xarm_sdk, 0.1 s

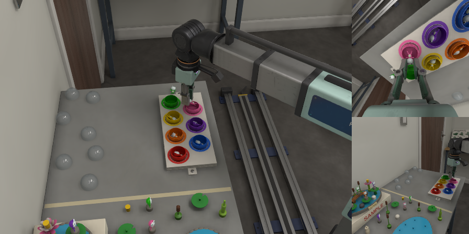R 63 -666 56, 0 0 -100, 95 31 0, 15. Base. Camera 720 -100 861, -51 -48 -72, -68 73 0
arm.set_servo_cartesian([63.2, -666.3, 56.2, 179.9, 0.0, 108.1])
arm.set_gripper_position(131)
base.move(0.0, 0.0, 0.0)

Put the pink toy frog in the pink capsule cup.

arm.set_servo_cartesian([61.2, -662.7, 46.2, 180.0, -0.1, 108.1])
arm.set_gripper_position(89)
base.move(0.2, 0.2, 0.0)
